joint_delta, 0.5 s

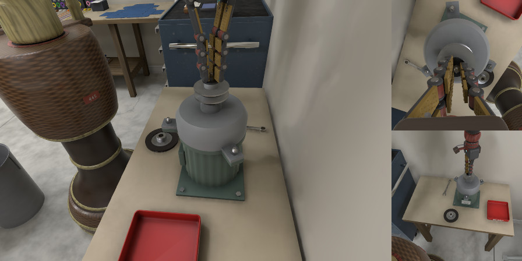R joints -1 24 26 75 0 54 38, 688 9 1012, 0 -1 -100, -60 -80 0, 11. Torso joints 254. Camera 881 -316 1191, -45 60 -66, 83 55 -6

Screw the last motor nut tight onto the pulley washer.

R501498501501503495571497
